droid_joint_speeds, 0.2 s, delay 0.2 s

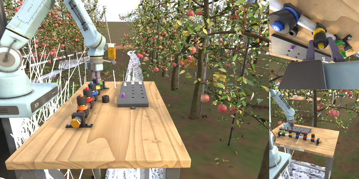R joints -32 31 -34 125 22 38 100, 462 36 941, 0 0 -100, -70 72 0, 33. Torso joints 546. Camera 638 -800 1155, 1 95 -30, 100 -1 0

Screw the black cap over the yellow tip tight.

[-0.10, 0.04, -0.14, 0.03, 0.14, 0.04, 0.42, 0.68, 0.002]
